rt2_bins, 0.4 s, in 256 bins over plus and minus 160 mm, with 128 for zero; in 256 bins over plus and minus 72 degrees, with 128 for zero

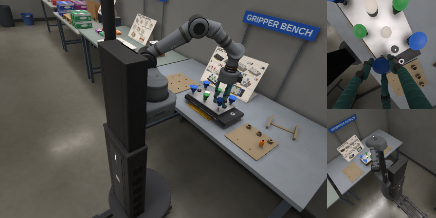R 470 -116 139, 1 0 -100, 99 16 1, 49. Base. Camera -408 -629 748, 53 61 -59, 79 -60 8

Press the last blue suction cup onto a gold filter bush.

0 128 128 117 128 128 128 168 128 128 128
